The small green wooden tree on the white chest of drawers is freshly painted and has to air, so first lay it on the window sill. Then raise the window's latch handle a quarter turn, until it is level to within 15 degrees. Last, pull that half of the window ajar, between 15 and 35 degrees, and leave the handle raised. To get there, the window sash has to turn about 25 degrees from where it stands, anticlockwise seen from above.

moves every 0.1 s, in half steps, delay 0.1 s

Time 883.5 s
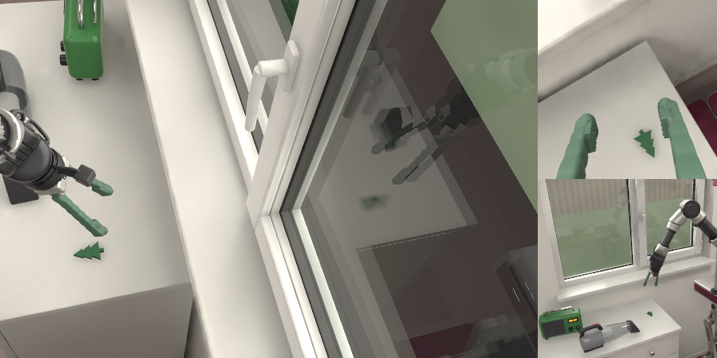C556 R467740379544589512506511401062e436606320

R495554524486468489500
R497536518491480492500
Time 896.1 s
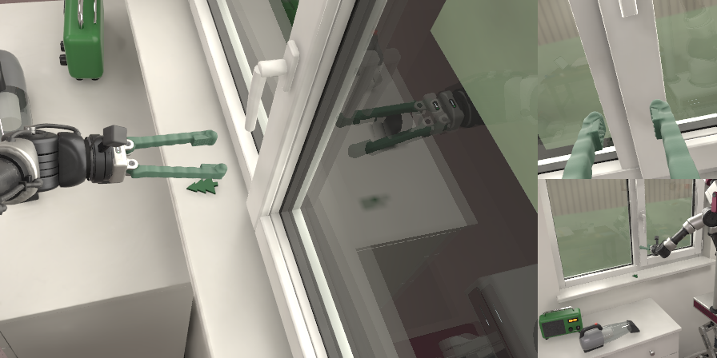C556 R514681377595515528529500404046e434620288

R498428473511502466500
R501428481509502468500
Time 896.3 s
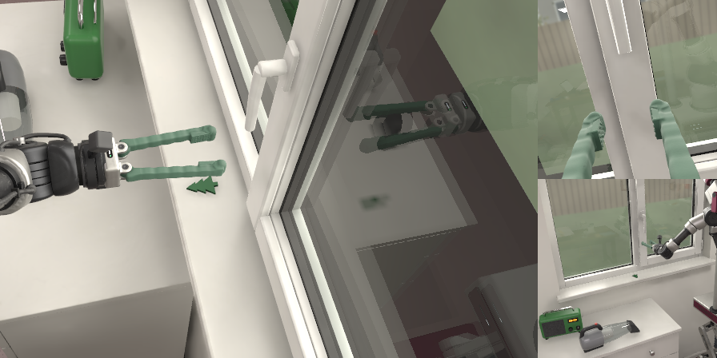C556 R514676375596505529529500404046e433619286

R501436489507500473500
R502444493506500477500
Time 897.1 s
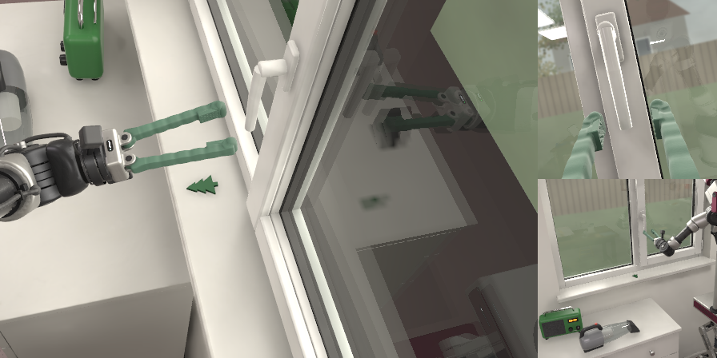C556 R516656371594480528528500404046e433618283

hold
hold
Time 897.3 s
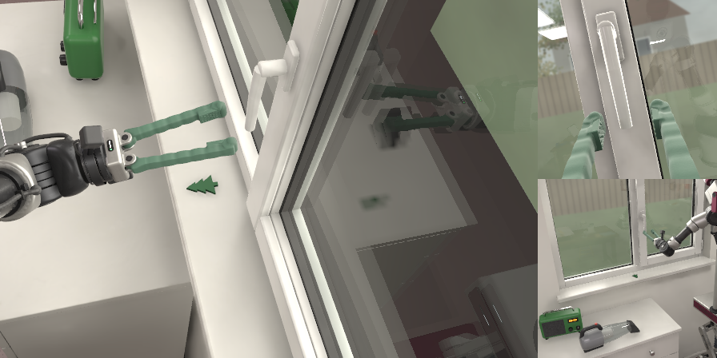C556 R516656371594480528528500404046e433618283

R494498502
hold
hold
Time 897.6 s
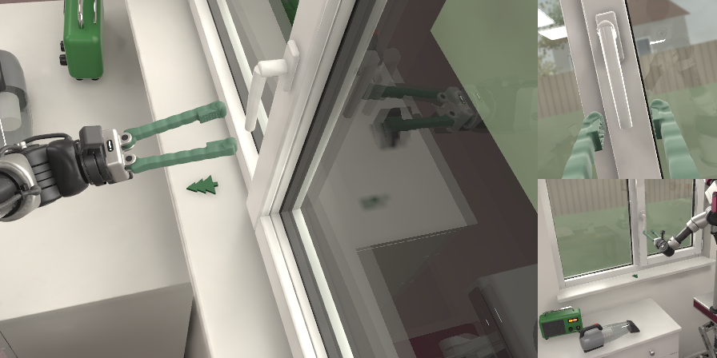C556 R516656371594480528528500404046e433618283

hold
R504494505
R514490511
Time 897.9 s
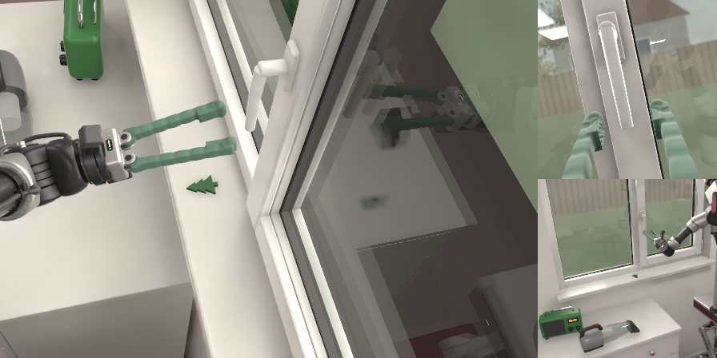C556 R516656371594480528528500404046e433618283

R525486514
R531482514
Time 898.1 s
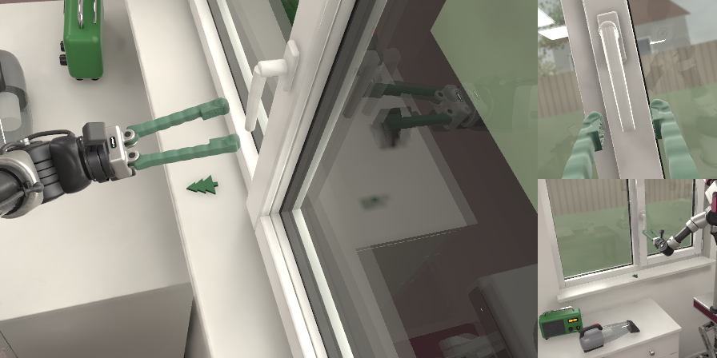C556 R518655372594480528528500404046e434619284

R529484512
R526488509501500498486
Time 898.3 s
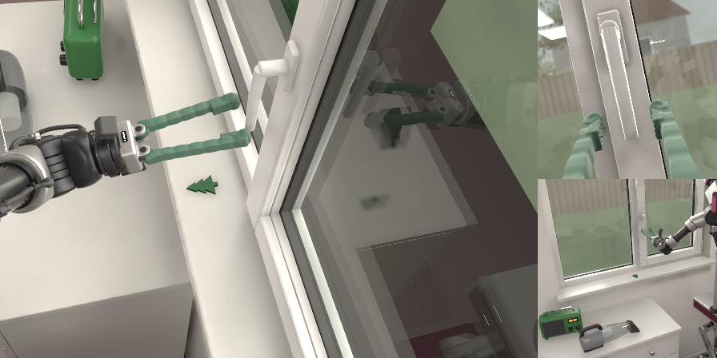C556 R521653374594480527528500404046e435619285

R519490507
R512494505500500500500
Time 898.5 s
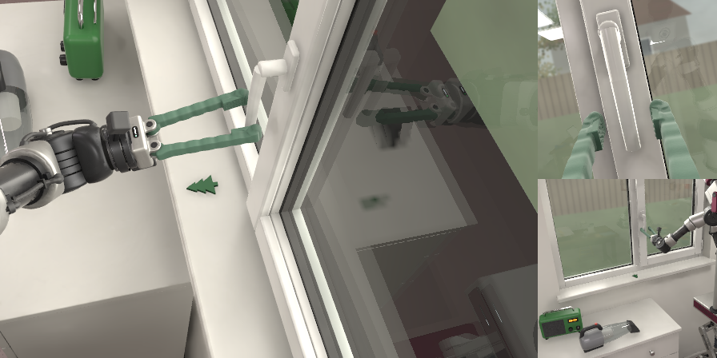C556 R524653375594480527528500404046e436619286

hold
hold
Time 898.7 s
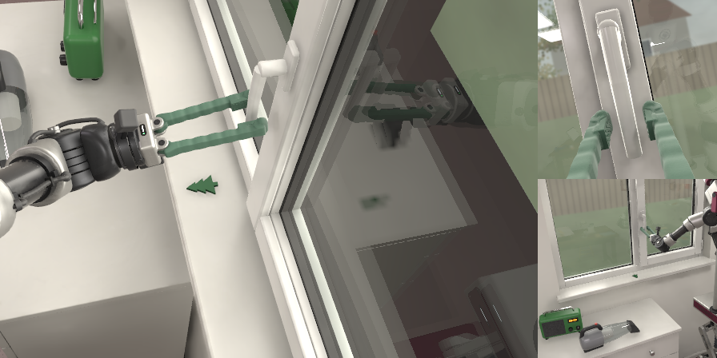C556 R527652376594479527528500404032e436620287

hold
R496498499500500500468
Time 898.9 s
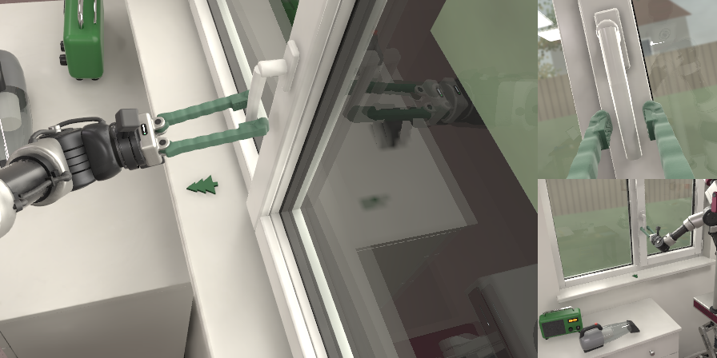C556 R527652376594479527528500404032e436620287

hold
hold
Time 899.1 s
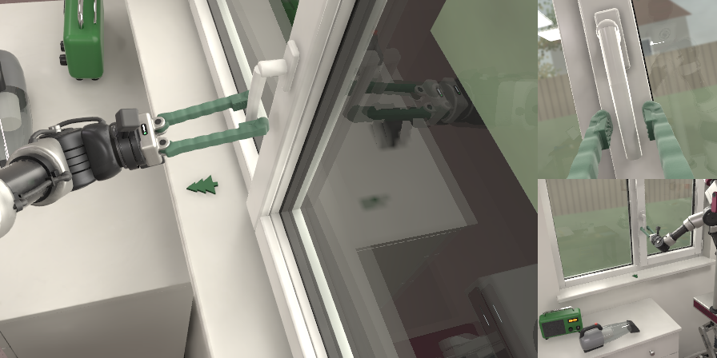C556 R527652376594479527528500404031e436620286

hold
hold
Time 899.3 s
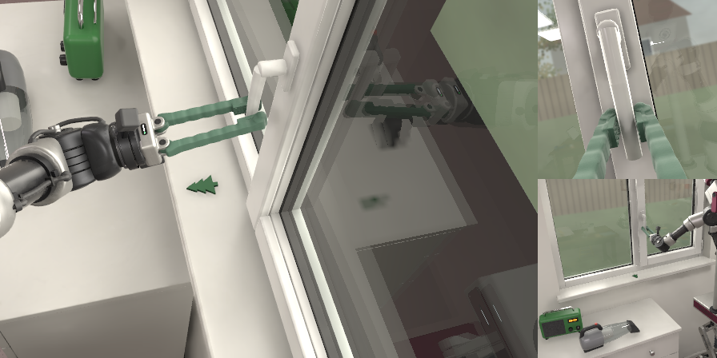C556 R527652376594479527528500404012e436620286

hold
R497498497498500499500
R500498492491500496500
R501498483479500494500
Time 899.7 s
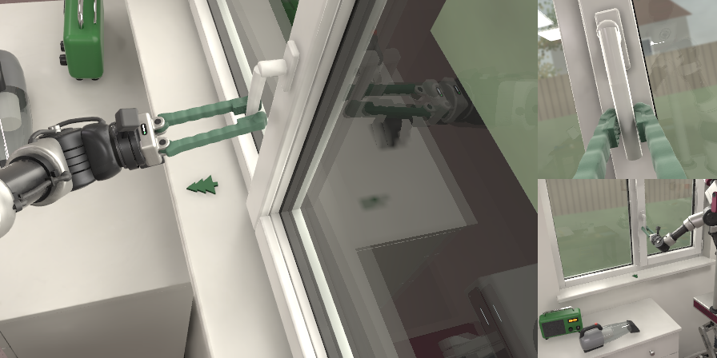C556 R527652376594479527528499404012e436620286

R505496474470500490500
R508494462464502490500
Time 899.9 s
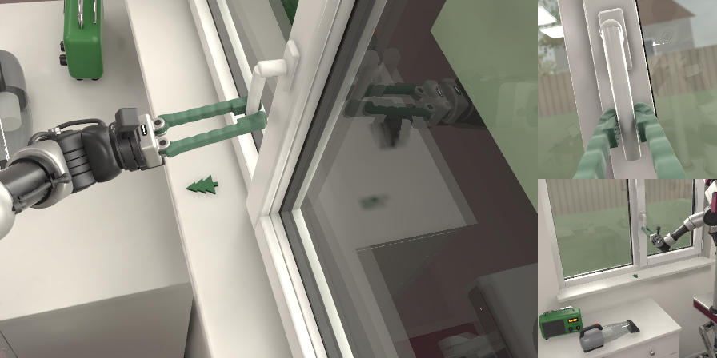C556 R526652376593479529529494404013e436619285

R513492452459504489500
R515488445459504487500
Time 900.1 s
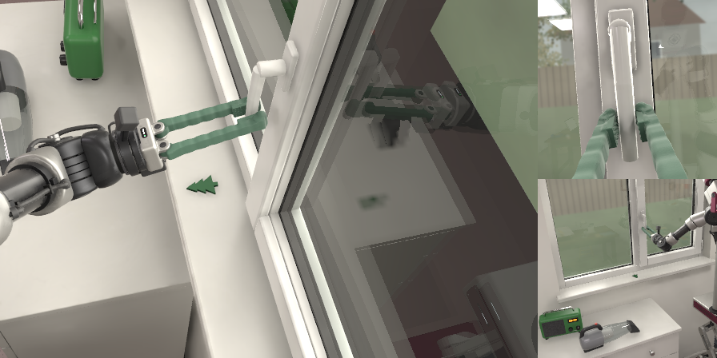C556 R526651375592480533529483406014e436618282

R515484445459504487500
R515480445461506487500
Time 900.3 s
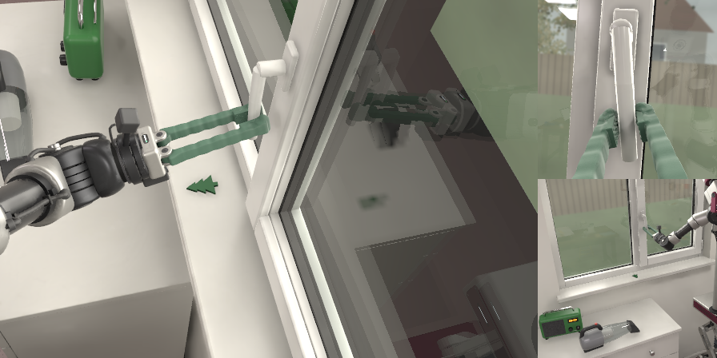C556 R527651372591481536529468410015e435617278

R515476445461506487500
R514472448461504487500
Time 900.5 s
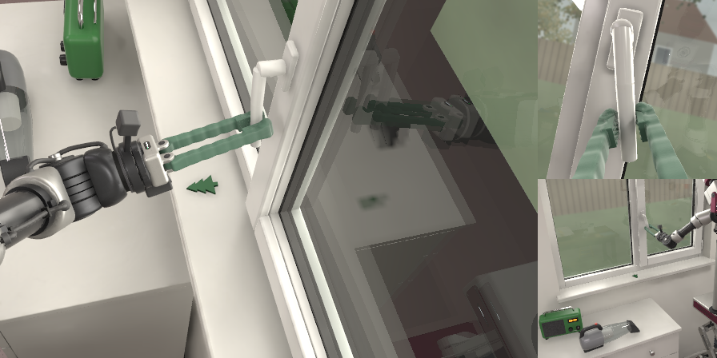C556 R528650369591482538527455415015e435616274

R514468448463504486500
R513464450463506486500
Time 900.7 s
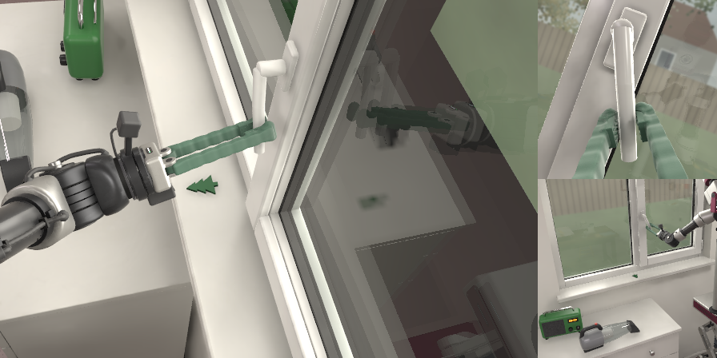C556 R529649367590484541525442422015e434615269

R513460452463506486500
R512458455464504485500
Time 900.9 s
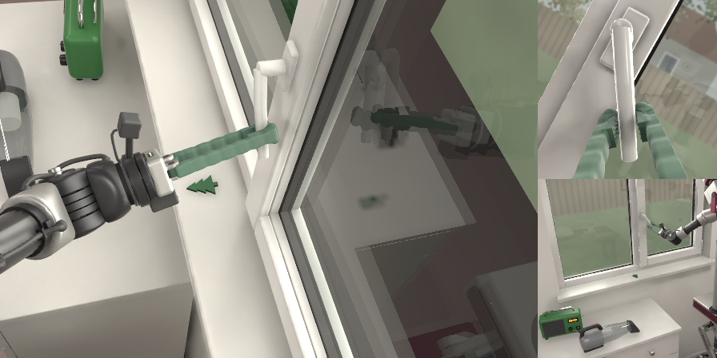C556 R530648364589486543522431431015e433615264

R510454457462502484500
R510452462462502484500
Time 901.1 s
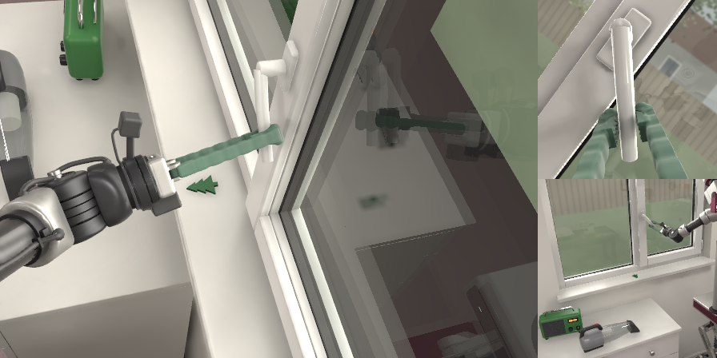C556 R530646362589489544520422441014e432614260

R508450464464504484500
R507448467464504484500
